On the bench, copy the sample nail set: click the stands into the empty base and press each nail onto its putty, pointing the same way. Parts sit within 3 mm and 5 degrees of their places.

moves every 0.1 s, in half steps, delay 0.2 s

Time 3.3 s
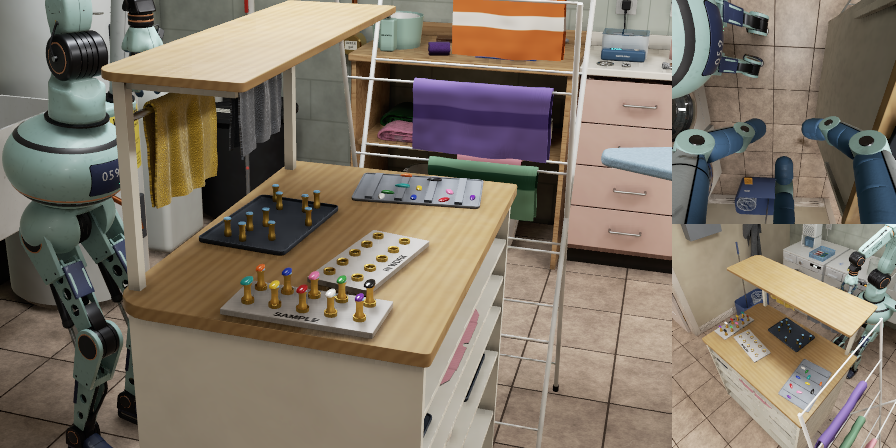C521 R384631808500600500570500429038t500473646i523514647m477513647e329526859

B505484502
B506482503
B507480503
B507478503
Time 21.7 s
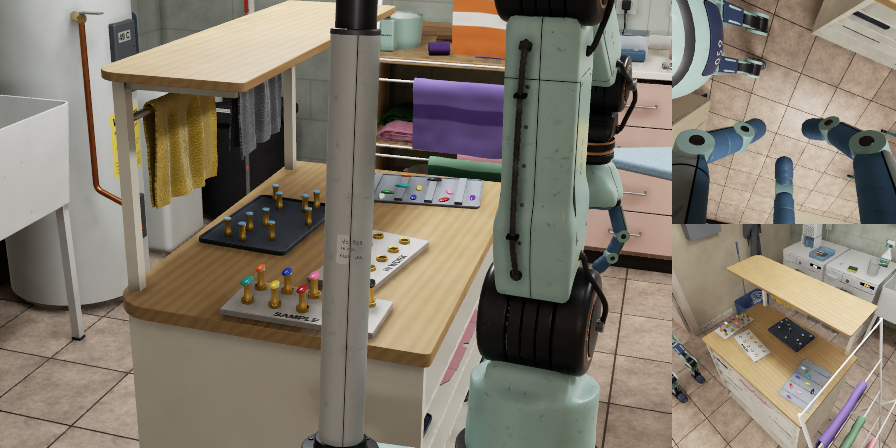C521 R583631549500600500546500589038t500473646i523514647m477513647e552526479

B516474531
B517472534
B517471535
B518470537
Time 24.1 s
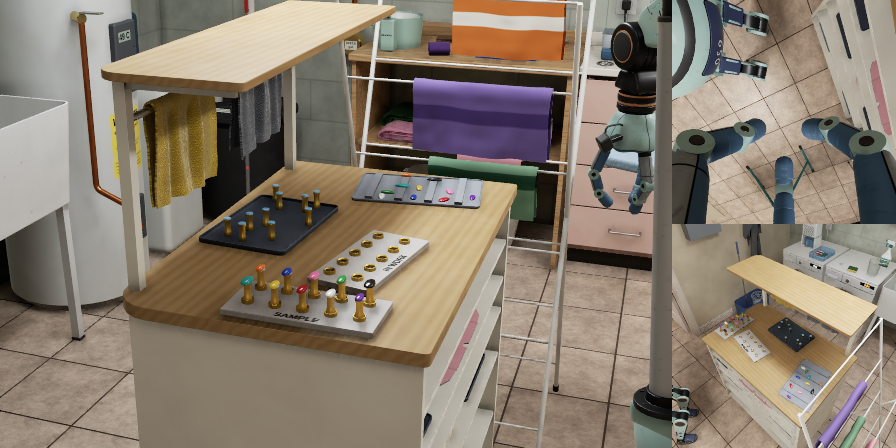C521 R616631612500600500473500596038t500473646i523514647m477513647e643526543

B524462547
B523463546
B523463545
B522464543
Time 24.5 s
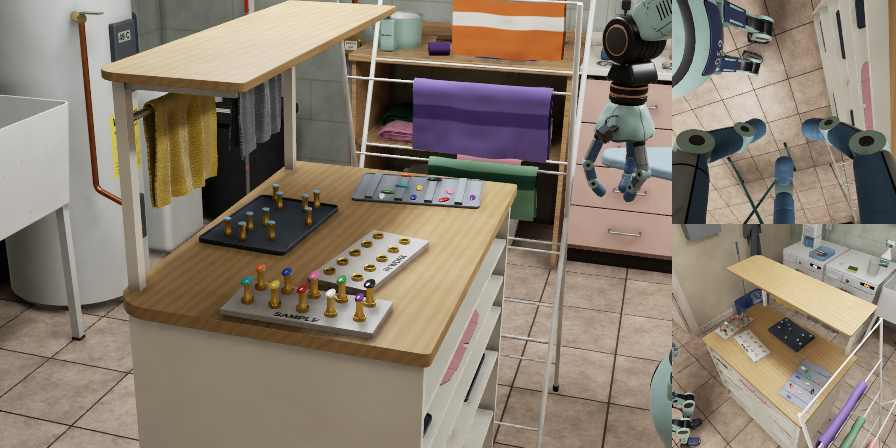C521 R617631628500600500457500590038t500473646i523514647m477513647e653526562

B522465543
B521466542
B520467540
B519468539
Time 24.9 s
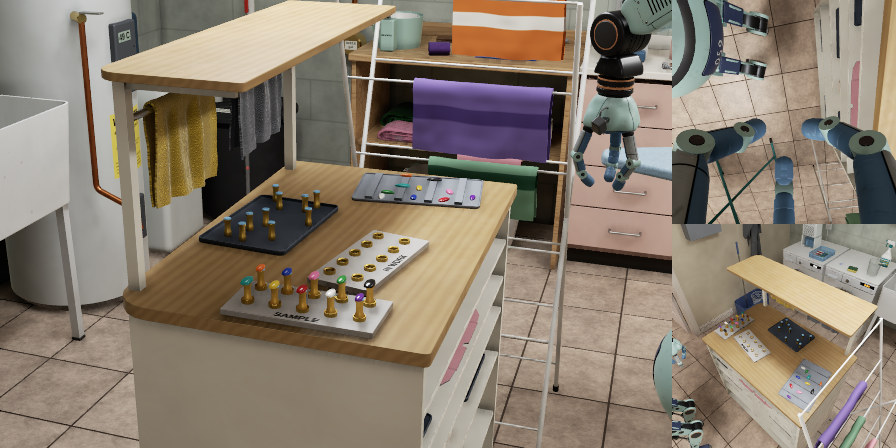C521 R615631642500600500445500584038t500473646i523514647m477513647e660526581

B519469538
B518470537
B517471535
B517473533
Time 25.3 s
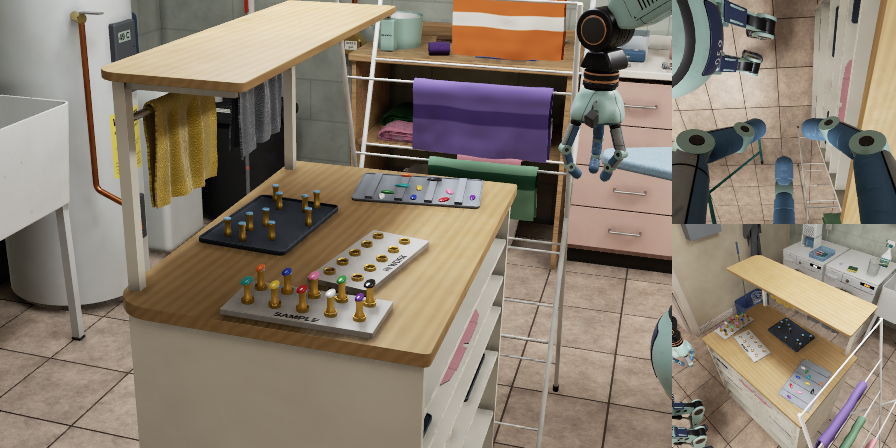C521 R612631654500600500436500576038t500473646i523514647m477513647e664526599

B516474532
B515475530
B514476528
B513478527
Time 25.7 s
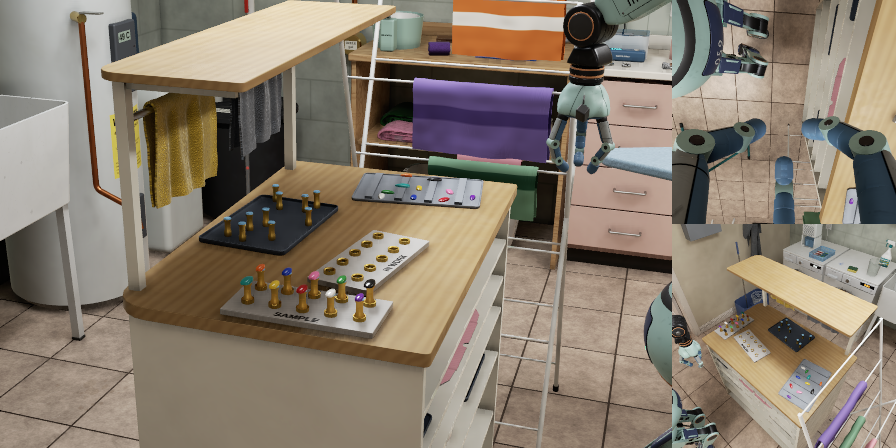C521 R608631663500600500428500569038t500473646i523514647m477513647e666526614

B512480525
B511481523
B510482521
B509485519
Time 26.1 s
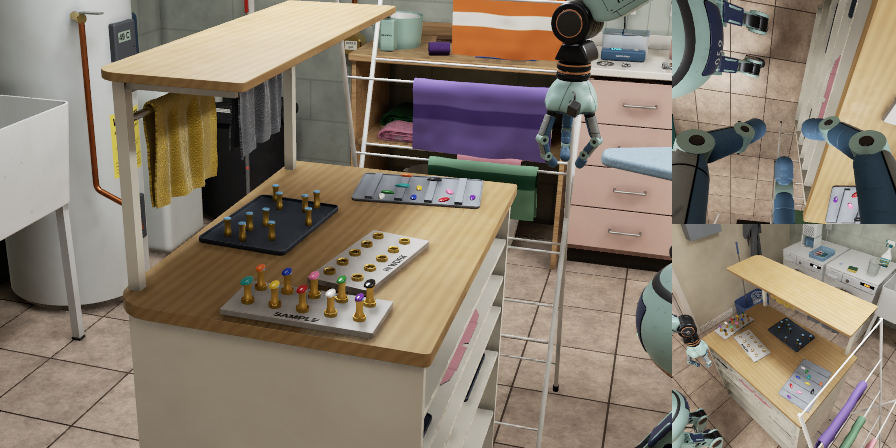C521 R605631671500600500422500563038t500473646i523514647m477513647e666526626

B508487517
B507488515
B506489512
B505491510
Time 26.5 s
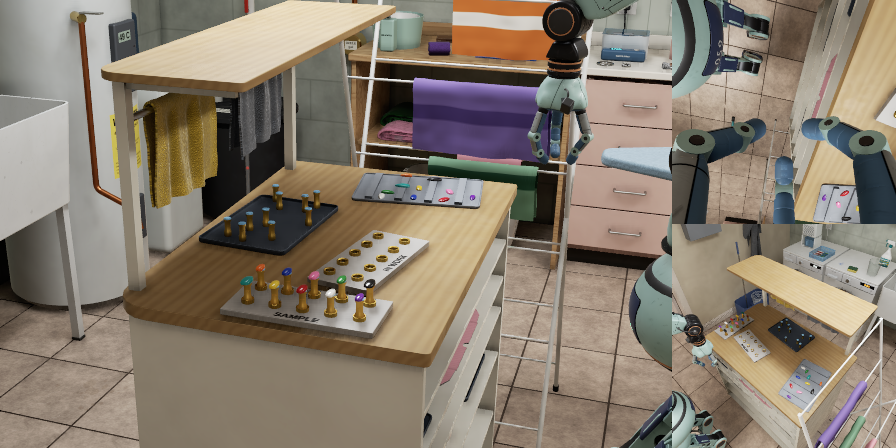C521 R602631676500600500419500559038t500473646i523514647m477513647e666526635

B504493508
B503495506
B502497504
hold
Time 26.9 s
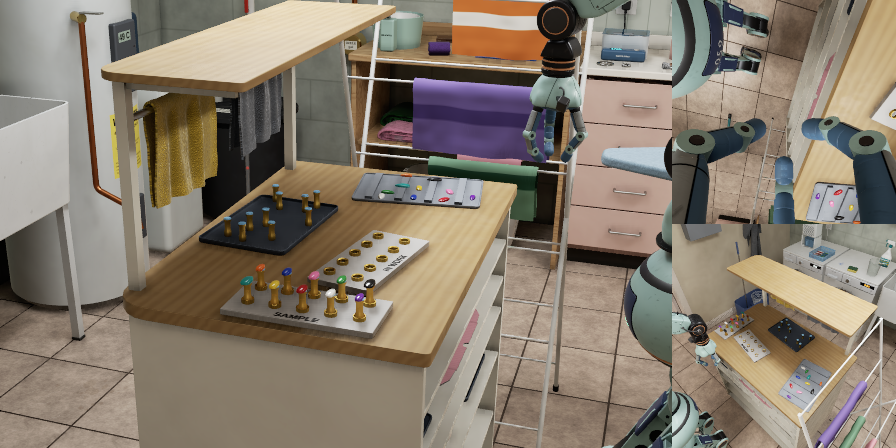C521 R600631679500600500417500556038t500473646i523514647m477513647e665526640

hold
hold
R489492500500478500500
R479484504500458500500
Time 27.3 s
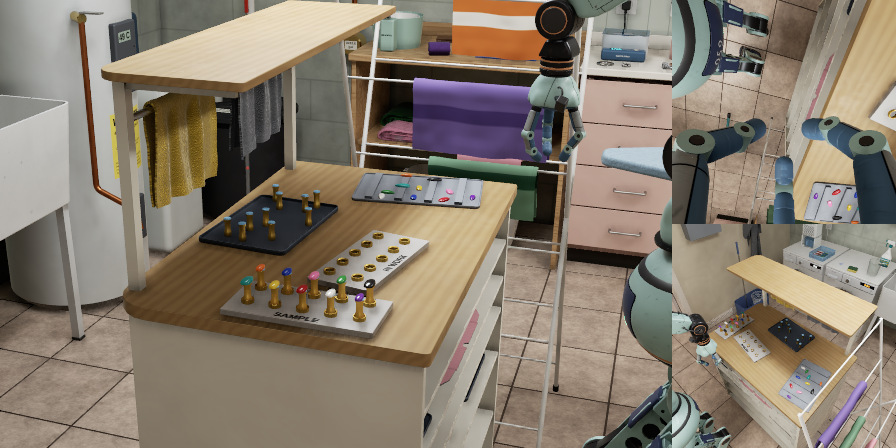C521 R599631679500600500416500555038t500473646i523514647m477513647e665526641

R474480504500450500500
R473480501500450500500
R474482500500452500500
R473482501500452500500
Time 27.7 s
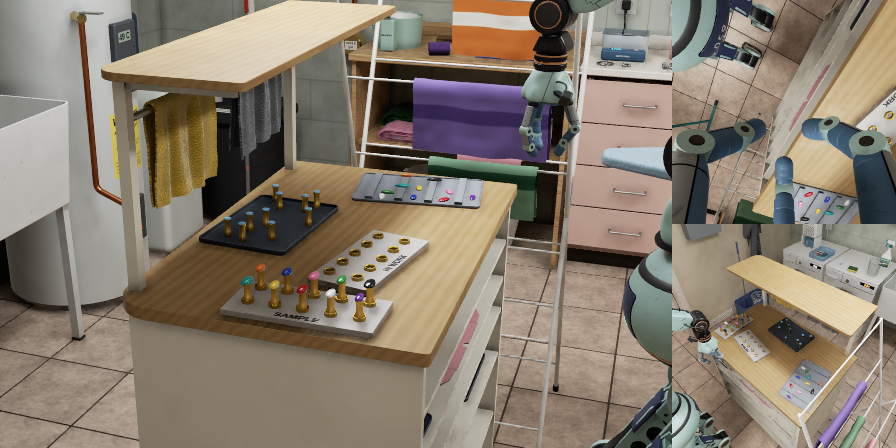C521 R596628679500600500405500532038t500473646i523514647m477513647e664526642

R473480501500450500500
R474480500500450500500
R474482500499450502500
R474482500497450501500
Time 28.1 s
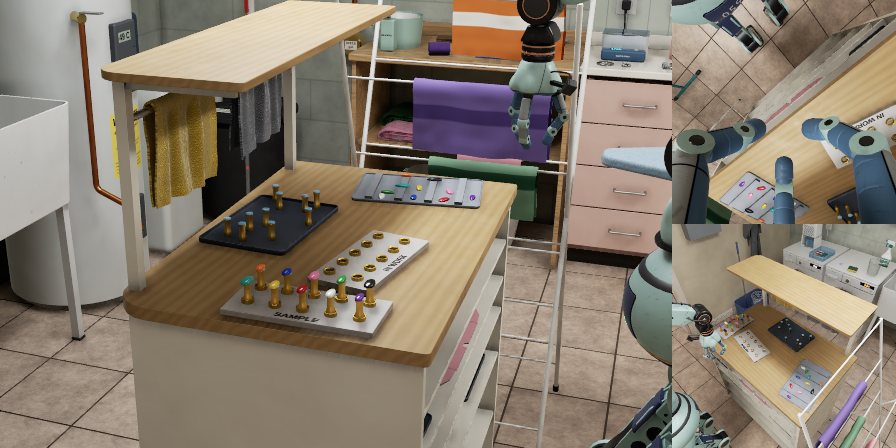C521 R591624680501600500400501500038t500473646i523514647m477513647e661526644

R474480500500452500500
R475480498500452500500
R475482498500452500500
R473482497500452500500
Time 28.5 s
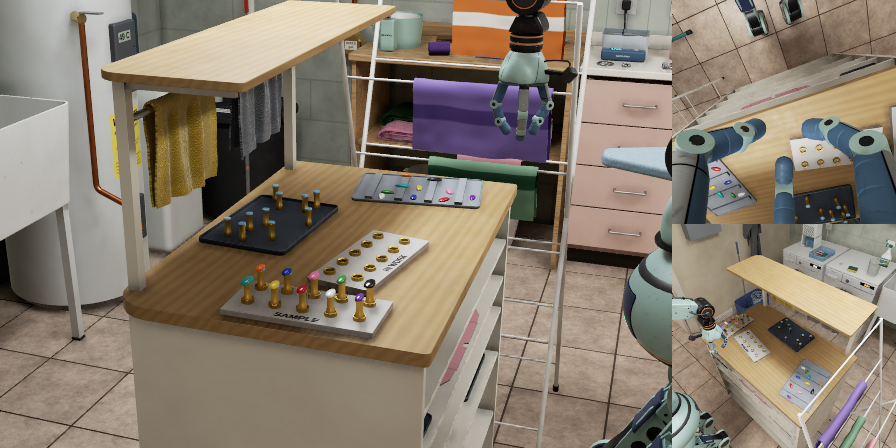C521 R585620679500600500407500462038t500473646i523514647m477513647e658526646

R473480497500450500500
R475482498500454500500
R486490498500472500500
hold
